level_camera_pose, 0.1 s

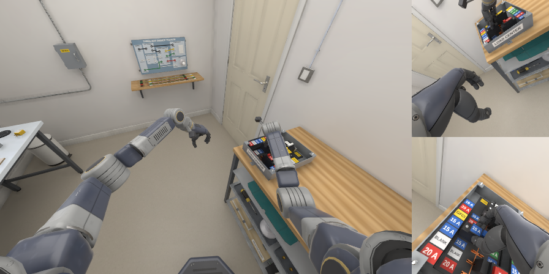R 373 596 564, -7 99 13, 89 0 46, 18, tips 19 31 124, 23 65 125, 10 64 124, -10 43 56, -22 42 51. L -26 534 521, 0 100 0, -85 0 -53, 53, tips 15 -13 124, 24 -80 125, 7 -81 126, -10 -41 66, -21 -39 59. Base. Head -3 43. Camera 672, 0 68 73, 100 0 0
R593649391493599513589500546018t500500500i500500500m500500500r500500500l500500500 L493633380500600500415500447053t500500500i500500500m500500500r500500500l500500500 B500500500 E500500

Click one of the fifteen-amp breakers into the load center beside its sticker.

R593650391493599513589500546003t504543475i497477491m495478489r500499500 L493634380500600500415500447053t500501500r500500499
